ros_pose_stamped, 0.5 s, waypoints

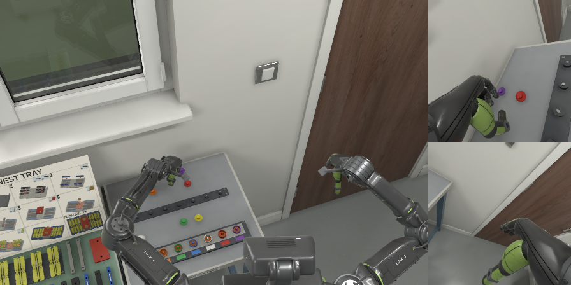R 452 -279 1039, 0 0 -100, 100 0 0, 96, tips 15 -12 123, 21 106 124, 4 106 125, -13 107 122, -28 104 102. L 624 269 851, 2 -1 -100, -91 41 -3, 16, tips 18 -25 107, 17 -69 107, 7 -44 74, -10 -41 66, -21 -39 59. Base. Camera -444 207 2406, 62 -5 -78, -8 -100 0
right_pose: {position: {x: 0.4519, y: -0.2794, z: 1.0389}, orientation: {x: -0.707, y: -0.707, z: 0.001, w: 0.001}}
right_gripper: {position: 0.0960}
right_thumb: {thumb_x: 0.0150, thumb_y: -0.0120, thumb_z: 0.1231}
right_index: {index_x: 0.0211, index_y: 0.1057, index_z: 0.1242}
right_middle: {middle_x: 0.0040, middle_y: 0.1063, middle_z: 0.1253}
right_ring: {ring_x: -0.0125, ring_y: 0.1067, ring_z: 0.1216}
right_little: {little_x: -0.0281, little_y: 0.1044, little_z: 0.1022}
left_pose: {position: {x: 0.6242, y: 0.2686, z: 0.8511}, orientation: {x: -0.543, y: 0.840, z: -0.012, w: 0.006}}
left_gripper: {position: 0.0161}
left_thumb: {thumb_x: 0.0175, thumb_y: -0.0250, thumb_z: 0.1065}
left_index: {index_x: 0.0171, index_y: -0.0687, index_z: 0.1074}
left_middle: {middle_x: 0.0066, middle_y: -0.0435, middle_z: 0.0740}
left_ring: {ring_x: -0.0100, ring_y: -0.0407, ring_z: 0.0657}
left_little: {little_x: -0.0211, little_y: -0.0393, little_z: 0.0592}
base: {forward: 0.0000, left: 0.0000, turn_left: 0.000}

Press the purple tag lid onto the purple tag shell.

right_pose: {position: {x: 0.4522, y: -0.2801, z: 1.0382}, orientation: {x: -0.707, y: -0.707, z: 0.000, w: 0.001}}
left_pose: {position: {x: 0.6898, y: 0.2466, z: 0.8170}, orientation: {x: -0.609, y: 0.793, z: -0.016, w: 0.012}}
left_gripper: {position: 0.0166}
left_thumb: {thumb_x: 0.0174, thumb_y: -0.0246, thumb_z: 0.1071}
left_index: {index_x: 0.0169, index_y: -0.0688, index_z: 0.1073}
left_middle: {middle_x: 0.0066, middle_y: -0.0436, middle_z: 0.0735}
left_ring: {ring_x: -0.0101, ring_y: -0.0405, ring_z: 0.0651}
left_little: {little_x: -0.0209, little_y: -0.0386, little_z: 0.0596}
